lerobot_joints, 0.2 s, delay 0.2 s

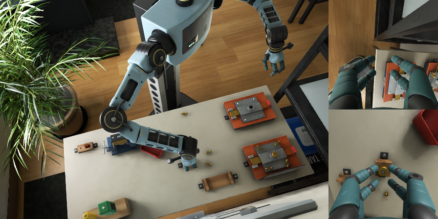R joints 24 81 -54 110 -109 66 61, 354 -381 67, 0 0 -100, -86 51 0, 19, tips 19 -18 131, 19 18 131, -19 18 131, -19 -18 131. L joints 27 57 -41 124 -131 88 18, 430 248 152, 28 0 -96, 83 -51 24, 33, tips 19 25 131, 19 -24 131, -19 -24 131, -19 24 131. Torso joints 830. Base. Camera 483 -593 1138, -32 30 -90, 78 63 -7
{"right_j1.pos": 24.2, "right_j2.pos": 81.0, "right_j3.pos": -54.3, "right_j4.pos": 110.3, "right_j5.pos": -109.0, "right_j6.pos": 65.9, "right_j7.pos": 60.9, "right_grip.pos": 17, "right_thumb_x.pos": 18.6, "right_thumb_y.pos": -17.6, "right_thumb_z.pos": 131.4, "right_index_x.pos": 18.6, "right_index_y.pos": 17.9, "right_index_z.pos": 131.1, "right_middle_x.pos": -18.6, "right_middle_y.pos": 18.0, "right_middle_z.pos": 131.1, "right_ring_x.pos": -18.6, "right_ring_y.pos": -17.9, "right_ring_z.pos": 131.0, "left_j1.pos": 26.8, "left_j2.pos": 57.2, "left_j3.pos": -40.7, "left_j4.pos": 123.6, "left_j5.pos": -131.4, "left_j6.pos": 88.4, "left_j7.pos": 18.5, "left_grip.pos": 29, "left_thumb_x.pos": 18.6, "left_thumb_y.pos": 24.6, "left_thumb_z.pos": 131.2, "left_index_x.pos": 18.6, "left_index_y.pos": -24.4, "left_index_z.pos": 130.9, "left_middle_x.pos": -18.6, "left_middle_y.pos": -24.4, "left_middle_z.pos": 131.2, "left_ring_x.pos": -18.6, "left_ring_y.pos": 24.1, "left_ring_z.pos": 131.2, "t1.pos": 830.5, "forward.pos": 0.0, "left.pos": 0.0, "turn_left.pos": 0.0}

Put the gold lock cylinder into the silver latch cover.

{"right_j1.pos": 23.4, "right_j2.pos": 79.4, "right_j3.pos": -55.1, "right_j4.pos": 108.5, "right_j5.pos": -110.4, "right_j6.pos": 64.6, "right_j7.pos": 60.7, "right_grip.pos": 14, "right_thumb_x.pos": 18.6, "right_thumb_y.pos": -15.9, "right_thumb_z.pos": 131.4, "right_index_x.pos": 18.6, "right_index_y.pos": 16.0, "right_index_z.pos": 131.0, "right_middle_x.pos": -18.6, "right_middle_y.pos": 16.1, "right_middle_z.pos": 131.1, "right_ring_x.pos": -18.6, "right_ring_y.pos": -15.9, "right_ring_z.pos": 130.9, "left_j1.pos": 26.8, "left_j2.pos": 57.2, "left_j3.pos": -40.7, "left_j4.pos": 123.6, "left_j5.pos": -131.4, "left_j6.pos": 88.4, "left_j7.pos": 18.5, "left_grip.pos": 30, "left_thumb_x.pos": 18.6, "left_thumb_y.pos": 24.8, "left_thumb_z.pos": 131.2, "left_index_x.pos": 18.6, "left_index_y.pos": -24.7, "left_index_z.pos": 131.0, "left_middle_x.pos": -18.6, "left_middle_y.pos": -24.2, "left_middle_z.pos": 131.3, "left_ring_x.pos": -18.6, "left_ring_y.pos": 24.5, "left_ring_z.pos": 131.3, "t1.pos": 830.5, "forward.pos": 0.0, "left.pos": 0.0, "turn_left.pos": 0.0}
